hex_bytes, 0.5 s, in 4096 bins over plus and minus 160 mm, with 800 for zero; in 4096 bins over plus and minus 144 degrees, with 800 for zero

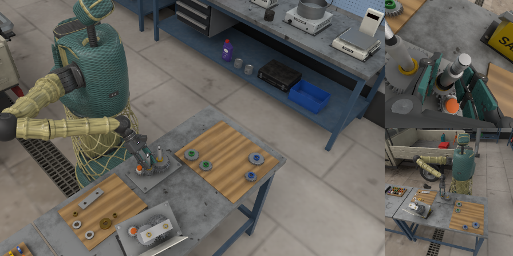R -146 1348 1046, 57 71 -41, -58 0 -81, 36. Base. Camera 1455, 3 72 69, 100 -5 0

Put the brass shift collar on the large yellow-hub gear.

7C38227368008008009D1800800800
